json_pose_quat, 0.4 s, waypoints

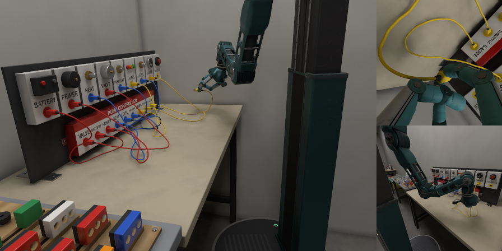R 272 -429 126, 73 -13 -67, 67 -1 74, 23, tips 0 27 114, 14 8 151, -13 8 151. Base. Camera 312 963 372, 3 -95 -30, -100 -1 -5
{"arm": {"position": [0.272, -0.429, 0.126], "rotation": [0.328, 0.667, 0.624, 0.243], "gripper": 0.023, "thumb": [0.000, 0.027, 0.114], "index": [0.014, 0.008, 0.151], "middle": [-0.013, 0.008, 0.151]}, "base": [0.000, 0.000, 0.000]}

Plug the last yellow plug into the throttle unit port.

{"arm": {"position": [0.374, -0.501, 0.201], "rotation": [0.365, 0.711, 0.557, 0.225], "gripper": 0.008, "thumb": [0.000, 0.027, 0.113], "index": [-0.005, -0.003, 0.139], "middle": [0.005, -0.003, 0.139]}}
